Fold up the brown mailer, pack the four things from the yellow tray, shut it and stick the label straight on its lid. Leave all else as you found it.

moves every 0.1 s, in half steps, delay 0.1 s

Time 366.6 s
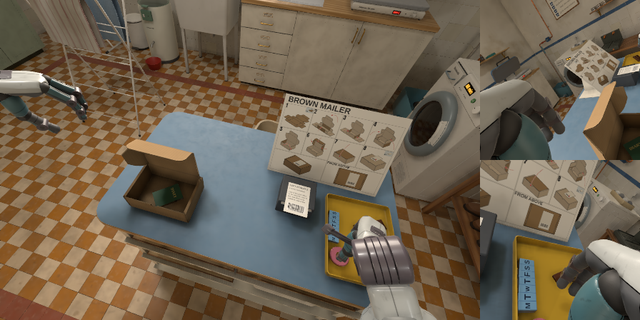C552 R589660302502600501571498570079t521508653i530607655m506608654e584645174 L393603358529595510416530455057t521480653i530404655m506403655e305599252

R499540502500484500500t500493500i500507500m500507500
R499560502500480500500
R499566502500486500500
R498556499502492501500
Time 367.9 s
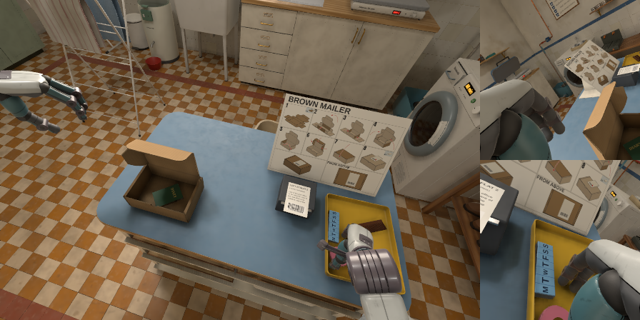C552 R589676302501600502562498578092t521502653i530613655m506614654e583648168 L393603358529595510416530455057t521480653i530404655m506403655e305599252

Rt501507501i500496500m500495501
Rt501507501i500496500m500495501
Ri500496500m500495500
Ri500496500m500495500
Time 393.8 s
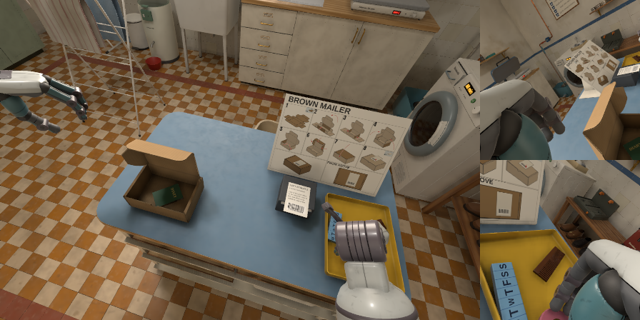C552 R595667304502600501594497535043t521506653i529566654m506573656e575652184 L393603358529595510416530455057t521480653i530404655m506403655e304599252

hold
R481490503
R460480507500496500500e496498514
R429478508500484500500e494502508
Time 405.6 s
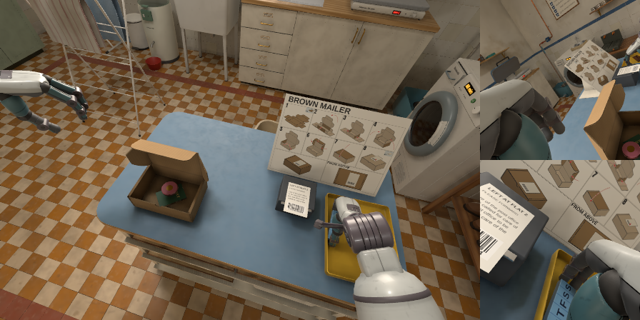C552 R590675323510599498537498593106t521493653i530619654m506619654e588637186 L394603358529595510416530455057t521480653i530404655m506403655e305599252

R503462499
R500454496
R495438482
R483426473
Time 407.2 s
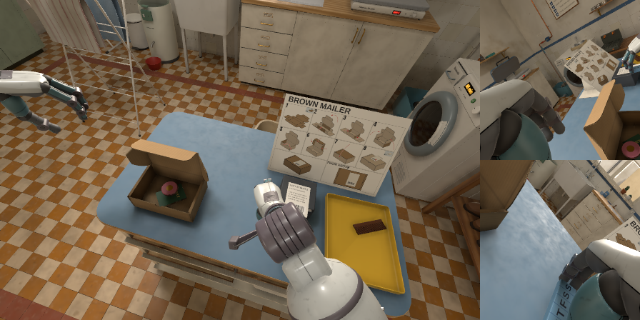C552 R525649320519598510487492599106t521493653i530619654m506619654e581638199 L394603358528595510416530455057t521480653i530404655m506403655e305599252

R370500509503470497500
R370500509504470495500
R370500509504470495500
R370500509502470496500e446504555
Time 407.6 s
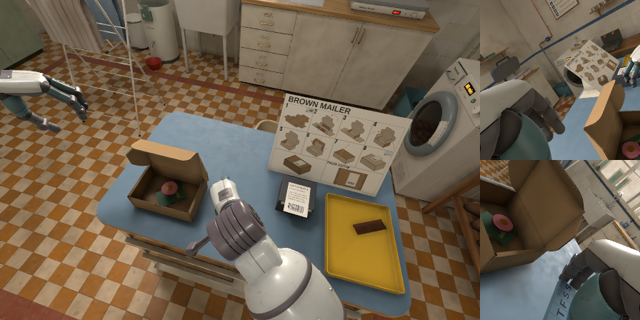C552 R498649322520597517467490594106t521493653i530619654m506619654e571641210 L394602358528595510416530455057t521480653i530404655m506403655e305599252

R372498510503470497500e443500556
R373500511504472495500e441502555
R377502508504472495500e438502552
R383500508503472497500
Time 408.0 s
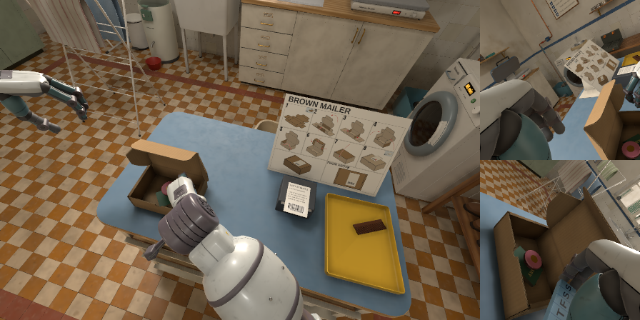C552 R471649325519595523448490585106t521493653i530619654m506619654e558642222 L394603358528595510416530455057t521480653i530404655m506403655e305599252

R401498507503476499500
R421500505501482498500
R455500502501490498500
hold
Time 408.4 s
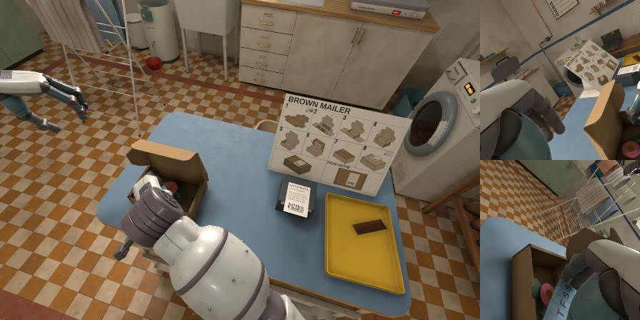C552 R452649327518595527435491576106t521493653i530619654m506619654e547641231 L393603358528595510416530455057t521480653i530404655m506403655e305599252

hold
hold
hold
hold
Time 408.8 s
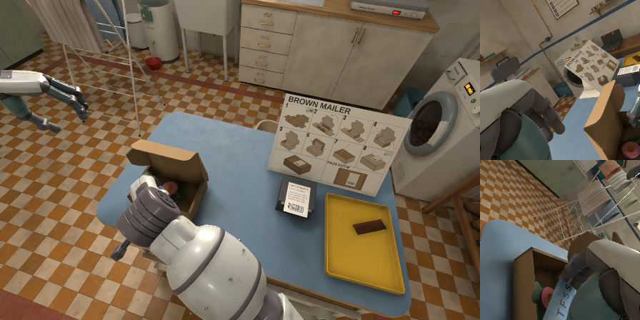C552 R451649326518595527435491575106t521493653i530619654m506619654e546641232 L394602358528595510416530455057t521480653i530404655m506403655e305599252

R490504524505492498500
R479508548509484493500
R474510561511480490500
R473512562509482489500
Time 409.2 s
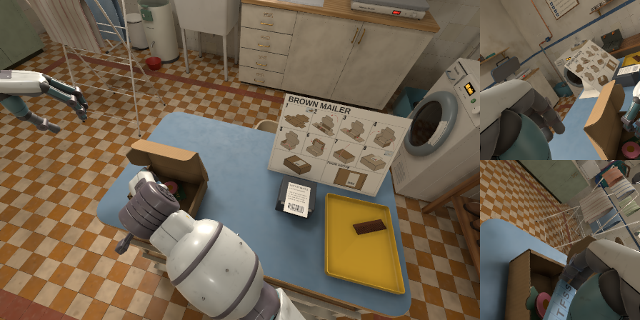C552 R449650333519593532429490570106t521493653i530619654m506619654e545640234 L394602358528595510416530455057t521480653i530404655m506403655e305599252

R480520561503486493500
R490528559496490498500
R497542551488494503500
R503552543482498505500
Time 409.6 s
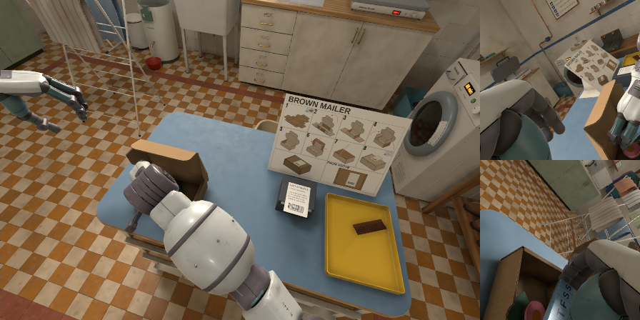C552 R445655345520592534423493563106t521493653i530619654m506619654e540636240 L393603358528595510416530455057t521480653i530404655m506403655e305599252

R503562528480500506500
R504562517480500506500e483498508
R503550508485500504500
R500534504
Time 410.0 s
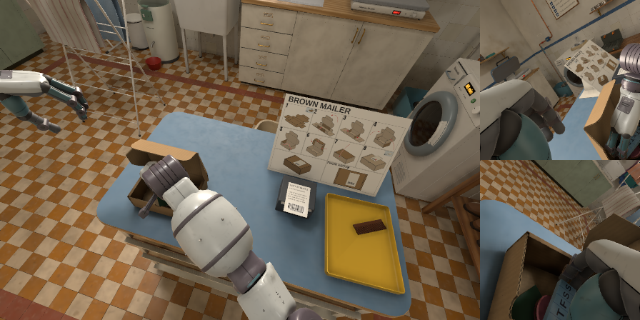C552 R446667350516597520423499563106t521493653i530619654m506619654e535635243 L393603358528595510416530455057t521480653i530404655m506403655e305599252

R498520499497500501500
hold
hold
hold
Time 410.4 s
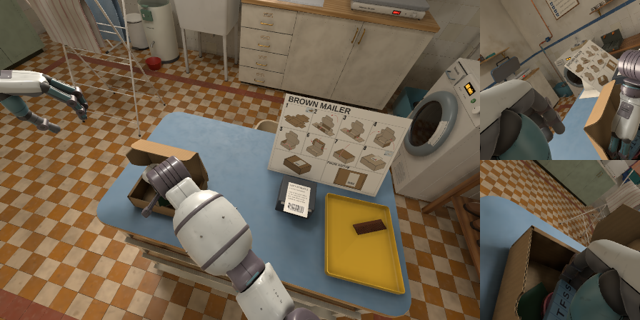C552 R446671350515597518423500563106t521493653i530619654m506619654e534635243 L393602358529595510416530455057t521480653i530404655m506403655e305598252

R502502501t501510501i500493501m500496500
R500504500t500503500i500498500m500499500
R500504500t500499500i500501500m500501500
hold
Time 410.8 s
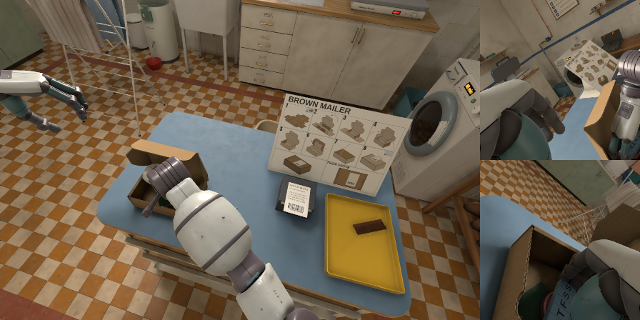C552 R446671350515597518423500563106t521493653i530619654m506619654e534636243 L393602358529595510416530455057t521480653i530404655m506403655e305598252

Rt500500501i500501500m500501500
R500494500t500500501i500501500m500501500
R501478498504500500500t500498500i500503500m500503500
R500458496510500498500t500495498i500504501m500508500
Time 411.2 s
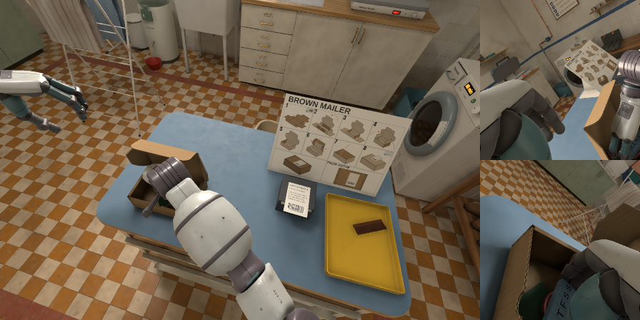C552 R446671350515597519423500563110t521491653i530622654m506621654e534636243 L393603358529595510416530455057t521480653i530404655m506403655e305598252

R497440488518500495500t500495499
R494428478522500494500t500498499i500504499
R495432461522500494500t501501500
R500444445519504495500
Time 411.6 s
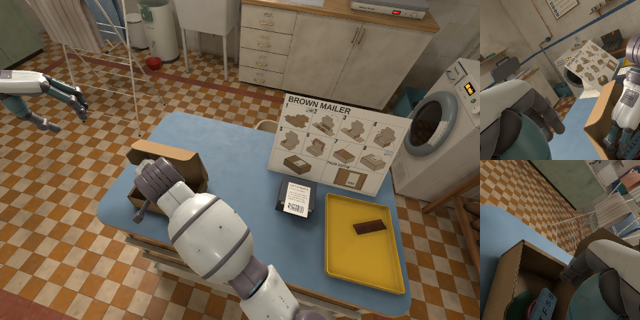C552 R446658348518593531423494563119t521486651i530625655m506628654e537635242 L393603358529595510416530455057t521480653i530404655m506403655e305598252

R512462433508510501500t500501501
R524478430497518507500i500504499
R530486430489522510500
R528490436487520510500e523518473
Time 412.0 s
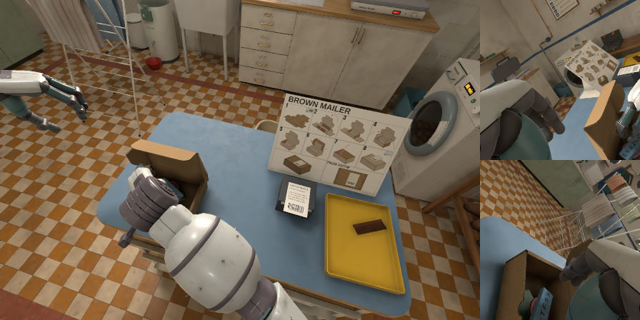C552 R448650334519592534429489569119t521488652i530626655m506629654e543639236 L393602358529595510416530455057t521480653i530404655m506403655e305598252

R517494460491512507500e515508485
Re506502496
R500500500498502499500
hold
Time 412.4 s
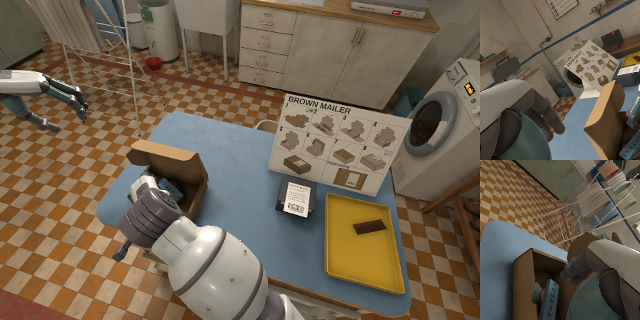C552 R451649327517594528434490575119t521487652i530628654m506629654e547641231 L394602358529595510416530455057t521480653i530404655m506403655e305599252

hold
hold
Ri499501500m500492500
Ri496501499m500461492
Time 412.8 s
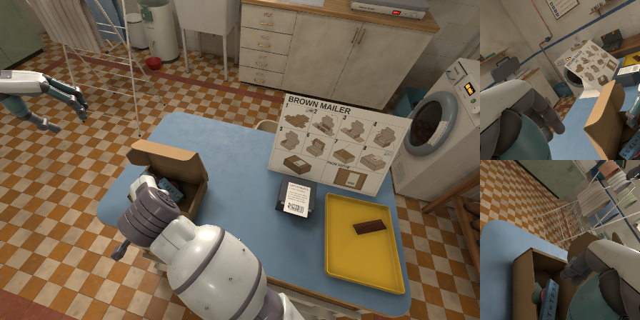C552 R451649327518594528434490575119t521487652i530628654m506628654e546641232 L393602358529595510416530455057t521480653i530404655m506403655e305599252

Rt500499500i494501499m501435467
Ri493501499m502442446
Rm501470455
Rm501492478
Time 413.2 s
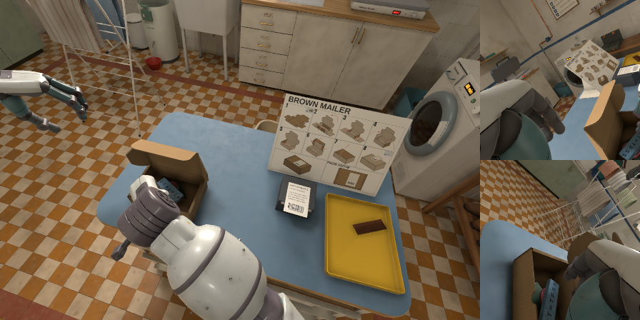C552 R451649327518594528434490575087t521487652i523629653m507558610e546641232 L393603358529595510416530455057t521480653i530404655m506403655e305599252

Rm501497491
Rm500499494
R506500501t500506501i500498500
R539500500499504502500t500509501i500495501
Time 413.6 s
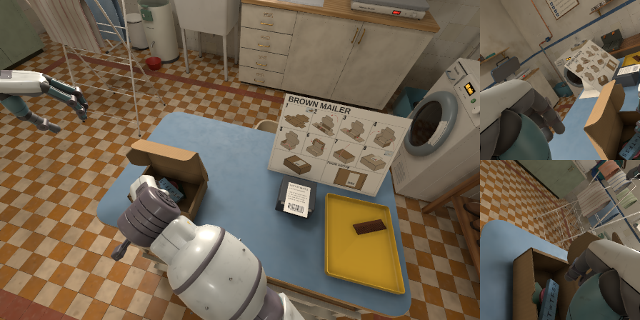C552 R451649327518594528434490575084t521487652i521629653m508554594e546641232 L393603358529595510416530455057t521480653i530404655m506403655e305599252

R578500501497506503500t500511501i500493502
R611500500496508505500t500510500i500491501
R629500499495510507500t500510500i500490501
R638502499495512507500t500510500i500490500e585484439
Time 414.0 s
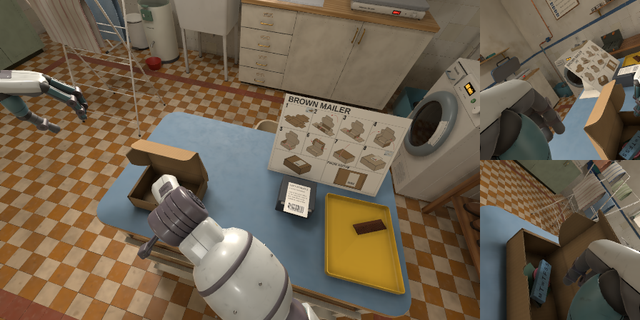C552 R468649327517595525438490578065t522501653i521618655m508554593e555641226 L393602358529595510416530455057t521480653i530404655m506403655e305599252

R637502501495512507500t500510499i500490500e583478440
R637500501495512507500t500510494i500490499
R637502501493512506500t501511487i500490493
R640500500494512504500t502510483i501490487
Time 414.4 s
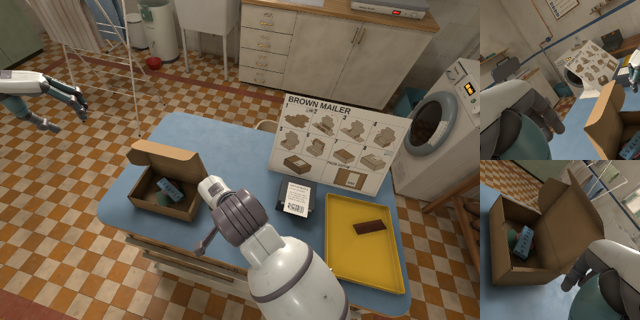C552 R497649326513597521445490583044t522515650i521605654m508554593e572637214 L393603358529595510416530455057t521480653i530404655m506403655e305598252

R639500501496510505500t502505490i503491484
R638502499495510507500t501503493i501497492
R637500501495512507500i501497494
R637500501496512505500t500504497i500499501m500500499
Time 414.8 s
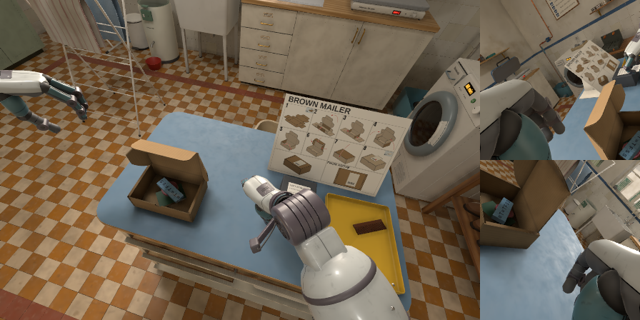C552 R525649326511598516452491587031t524523635i524594639m508554593e584632201 L393602358529595510416530455057t521480653i530404655m506403655e305599252

R637500501496512505500t500500499i500499498m501500500
R638502499494512504500t500500502i500499500
R638500499493512506500t500503502i501495498m500500497e537466466
R637500501495512507500t500499501i500501500m499500500e532466470
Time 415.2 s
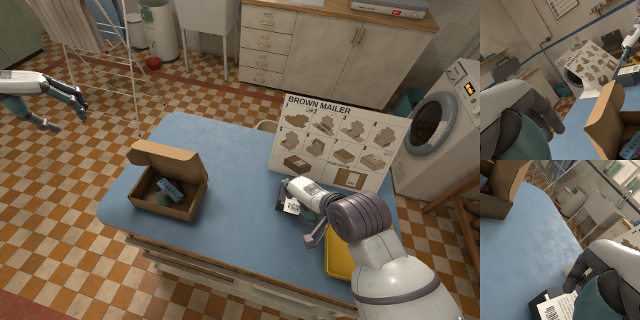C552 R553649325508599512460492591028t524524635i524592637m509554593e593626192 L393602358529595510416530455057t521480653i530404655m506403655e305599252

R639500501496512505500t500502499i500499499m500500499
R639502501496512505500t500504498i500496499m500500496
R638504499496510505500t501506498
R635516500496510505500t500498499i500501499m500500503
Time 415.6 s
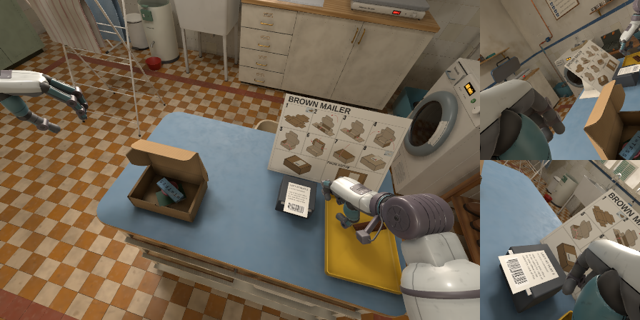C552 R582650325504600508468494595023t524528634i525588636m508554589e599620187 L393602358529595510416530455057t521480653i530404655m506403655e305598252

R632530498496512505500t500495500i500505499m500500505
R623550499496512505500
R616562500497510503500i500502500
R600564502497508503500
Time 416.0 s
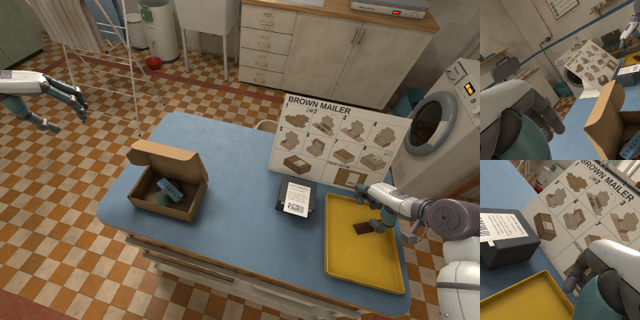C552 R609657324500600505475496597028t524525633i525592635m508554593e600618187 L393602358529595510416530455057t521480653i530404655m506403655e305598252

R582552501497508501500
R548530501
R515512500
hold
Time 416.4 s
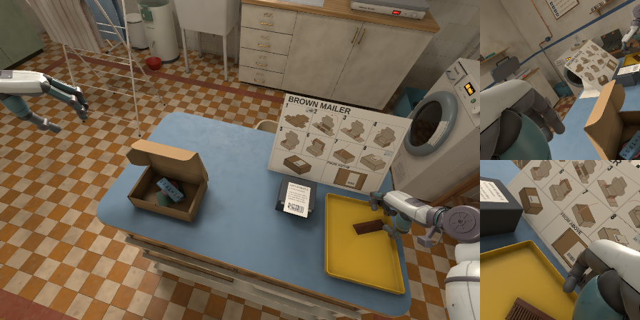C552 R623666324498600503480497598029t524524633i525592635m508554593e598619191 L394603358528595510416530455057t521480653i530404655m506403655e305598252

R498500499
R500506500
R498528499
R496552500
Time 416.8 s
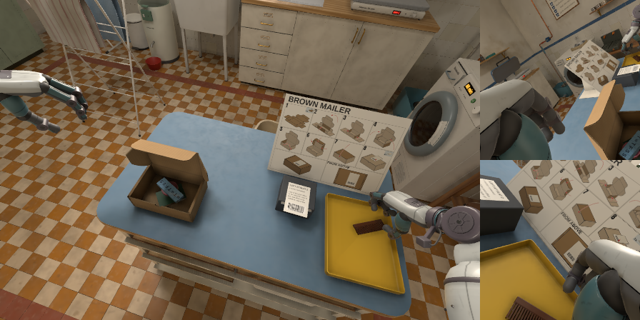C552 R623666324499600503480497598029t524524633i525592635m508554593e598619191 L393602358529595510416530455057t521480653i530404655m506403655e305598252

R496564500
R497560501e490516502
R498550499
R498538499
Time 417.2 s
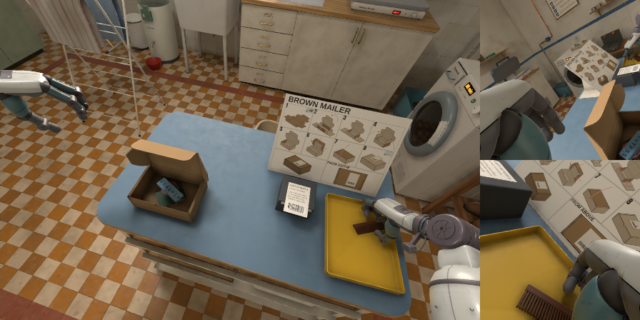C552 R622677324499600503480497598029t524524633i525592635m508554593e596623191 L394603358528595510416530455057t521480653i530404655m506403655e305599252

R500520500
hold
hold
R500514500
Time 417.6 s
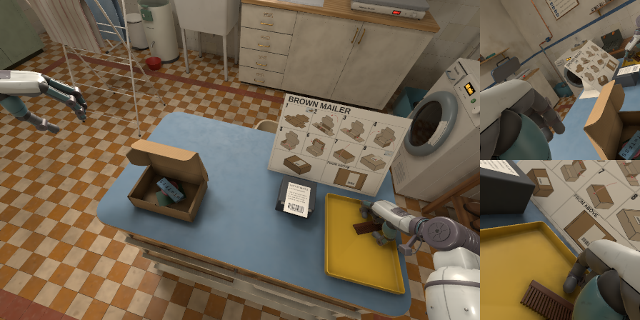C552 R622681324499600503480496598028t524525633i525592634m508554593e595624192 L393602358529595510416530455057t521480653i530404655m506403655e305598252

R500512500t500501501i500499501
R501506498t500505501i500496501
R501502498
R500500500t500505500i500495500
R500502500i500495500
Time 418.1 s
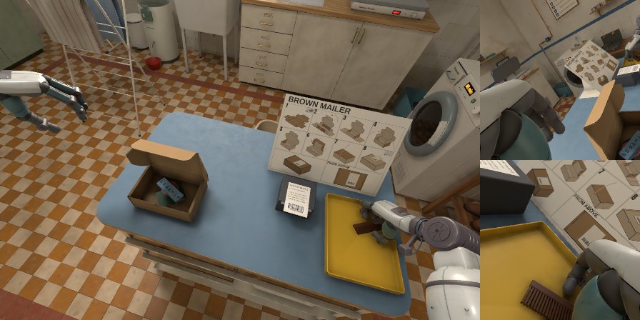C552 R622681324499600503480497598024t524528633i525589635m508554593e595624191 L393603358529595510416530455057t521480653i530404655m506403655e305599252

Rt500502500i500495500
Rt500502500i500495500
Rt500502500i500495500
Rt500499500i500499500
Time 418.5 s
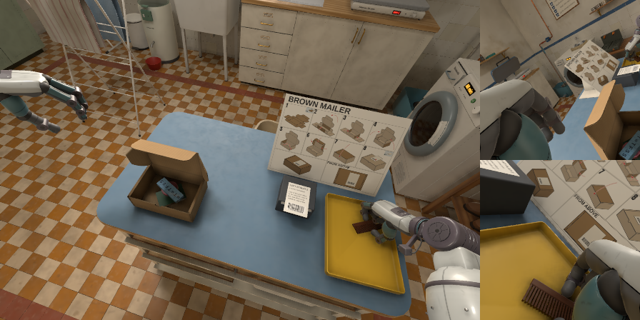C552 R622681324499600503480497598018t524531633i525584635m508554593e595624191 L393602358529595510416530455057t521480653i530404655m506403655e305599252

Rt500501499i500498499m500500497
Rm500499496
Rt501504499i501497499m500500496
Rm500500496
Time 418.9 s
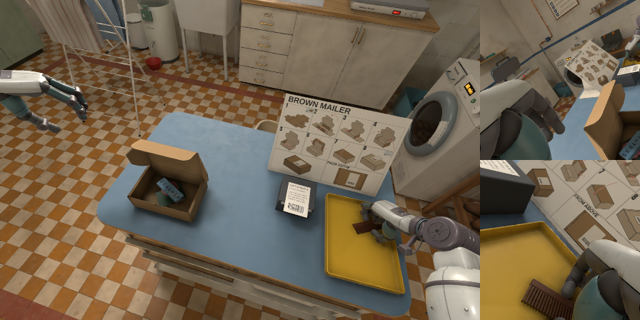C552 R622681324499600503480497598017t524531633i526583635m508554590e595624191 L393602358529595510416530455057t521480653i530404655m506403655e305599252

hold
Ri500496499m500500497
hold
Rt500504499i500495499m500501497
hold
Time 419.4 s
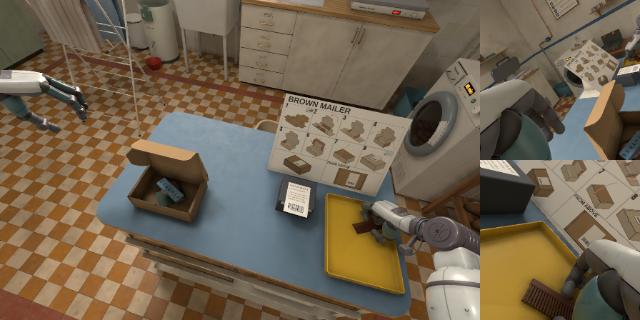C552 R622681324499600503480497598016t524532633i526583635m508554585e595624191 L393602358529595510416530455057t521480653i530404655m506403655e305599252

Rt500505498i501494498m500501497
R500498500
R500492500m500500497
R502486501
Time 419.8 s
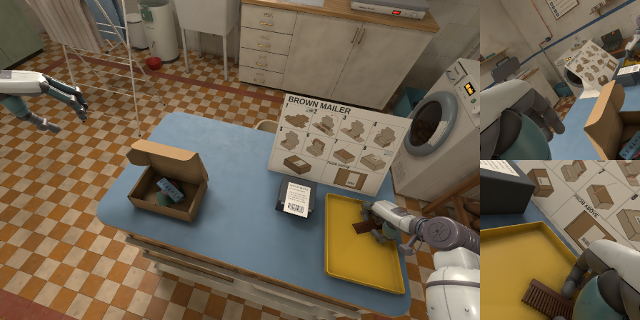C552 R622681324499600503480497598017t524532633i526583635m508555582e595624191 L393602358529595510416530455057t521480653i530404655m506403655e305599252

R501480503
R499476502
R494474498i501493497m500501499
R480470485
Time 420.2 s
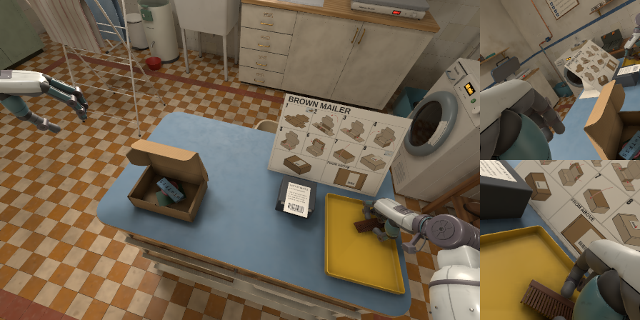C552 R622677324500600503480497598016t524532633i526583635m508555580e596622191 L393602358529595510416530455057t521480653i530404655m506403655e305599252

R460466472
R436466457500498500500
R416470446
R405482442500496500500
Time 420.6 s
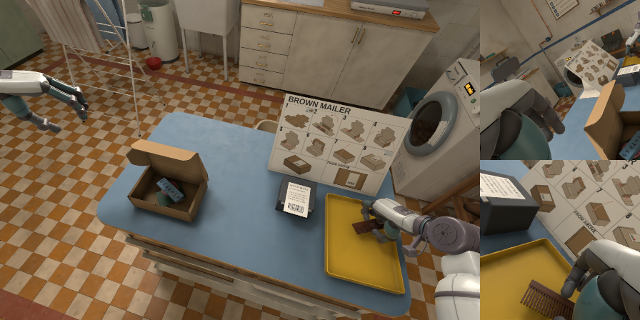C552 R617671321500600503480497598017t524532633i526583635m508556579e599622183 L394603359529595510416530455057t521480653i530404655m506403655e305599252

R399492441502496501500
R396498442502494501500
R395498446e513492445
R390496461500494500500
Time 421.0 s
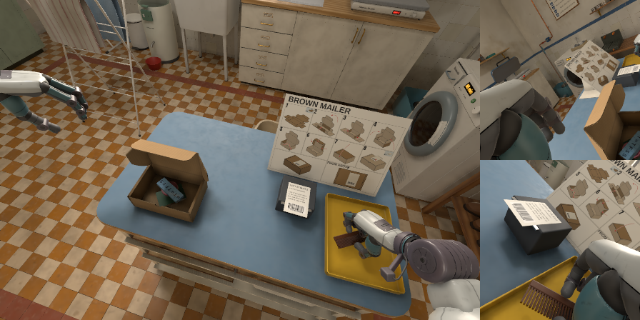C552 R597668309501600505477496597017t524532633i526583635m508556579e603622167 L393602358529595510416530455057t521480653i530404655m506403655e305599252

R386498477500494500500
R381496498502494501500
R383496513502494501500
R383496523502492501500
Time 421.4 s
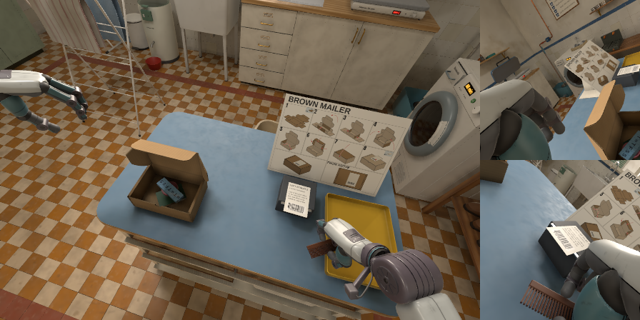C552 R574667302502600506474495596017t524532633i526583635m508556579e602623164 L393602358529595510416530455057t521480653i530404655m506403655e305599252

R384496526502492501500
R384496526503494499500
R383494523503494499500
R383494523504494500500
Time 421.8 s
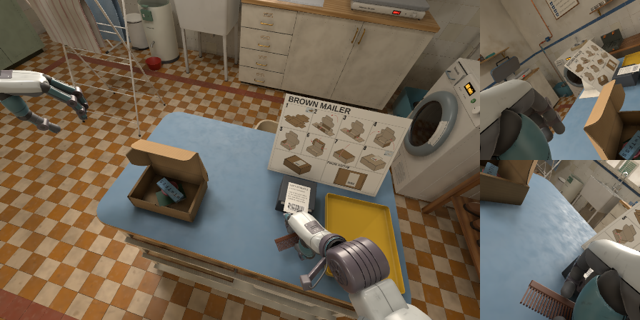C552 R550666307502600507469494595017t524532633i526583635m508556579e595632174 L394603358528595510416530455057t521480653i530404655m506403655e305599252

R385490524504494500500
R387484525505492498500
R387478525505492498500
R388474523505494498500
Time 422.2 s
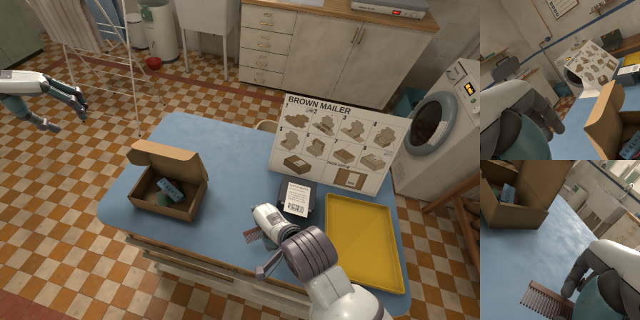C552 R523664313502599510464491593017t524532633i526583635m508556579e586640186 L394602358528595510416530455057t521480653i530404655m506403655e305599252

R388472521505494498500
R388470523508494497500
R387472525508494497500e442512569
R385480524508492497500
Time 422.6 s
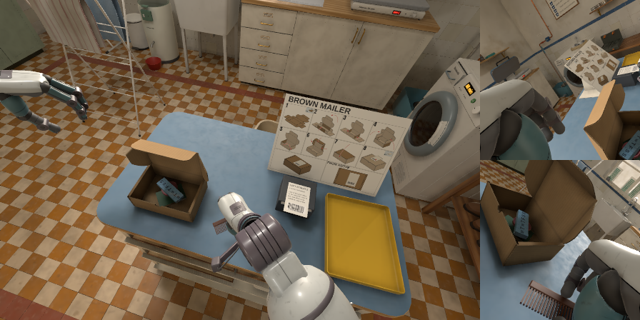C552 R500658318504599515460488591017t524532633i526583635m508556579e574645200 L393602358528595510416530455057t521480653i530404655m506403655e305599252

R387484525508492497500
R389490526508492497500
R395490526508492497500
R407494523505494498500
